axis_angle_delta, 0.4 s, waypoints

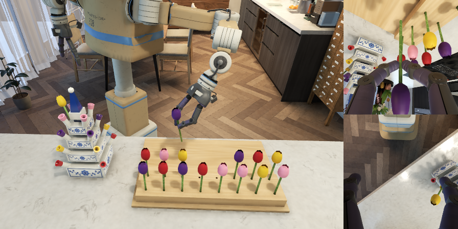R 282 37 340, 0 0 -100, 0 100 0, 126, tips 0 -74 146, 0 74 147. L 209 608 242, 54 -22 -81, 24 96 -10, 1, tips 0 9 146, 0 -9 147. Base. Camera 678 1019 714, -59 -57 -57, -69 73 0

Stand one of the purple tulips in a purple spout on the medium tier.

right position: 0.0 0.0 0.0; rotation: 0.20 -0.97 0.13 0.1
left position: 4.0 -14.2 3.3; rotation: -0.05 0.38 -0.92 22.1; gripper: 0.0; thumb: 0.0 -0.6 -0.2; index: 0.0 1.0 -0.4
base: 0.0 0.0 0.0
